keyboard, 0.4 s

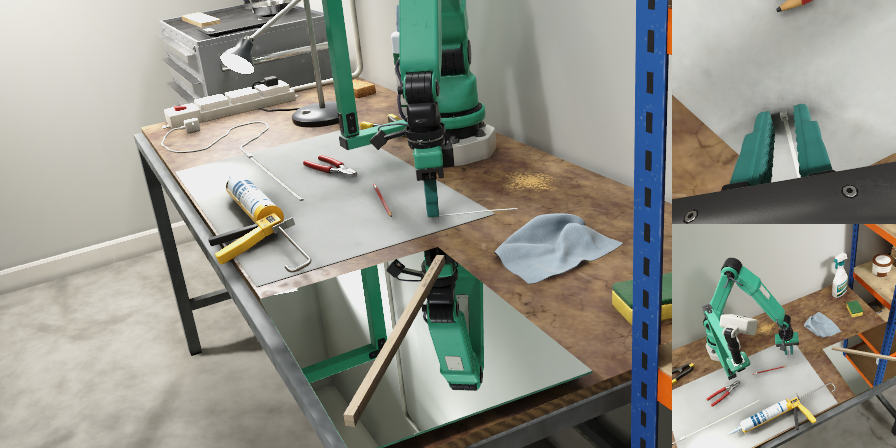R 97 558 1312, 0 100 -2, 5 2 100, 18. Camera 579, -6 40 92, 99 14 0

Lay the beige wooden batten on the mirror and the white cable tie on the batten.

> f1
